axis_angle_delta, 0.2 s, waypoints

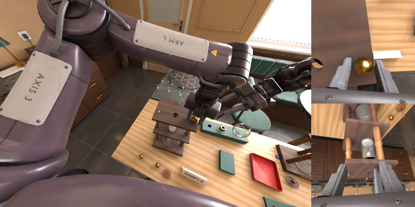R 477 -228 387, -13 70 -70, -98 -17 0, 52. L 405 -106 356, 0 0 -100, -36 -93 0, 38. Base. Head 11 49. Camera 133 12 745, 64 13 -76, 19 -98 0

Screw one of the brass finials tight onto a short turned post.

right position: -0.1 0.0 0.0
left position: 0.0 0.0 0.0; rotation: 0.00 0.00 1.00 28.0
base: 0.0 0.0 0.0
